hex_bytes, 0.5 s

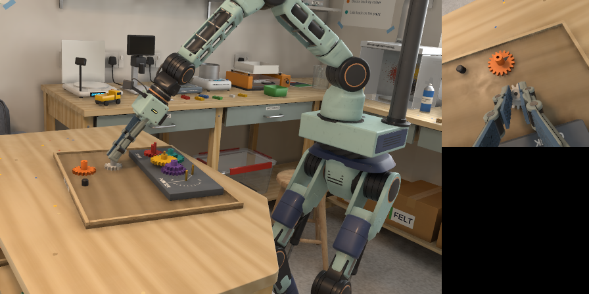R -251 389 1183, -54 81 -22, -39 -1 92, 15. Camera 441, 2 28 96, 100 -8 0

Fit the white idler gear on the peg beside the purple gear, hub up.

94978051B800800800FFF
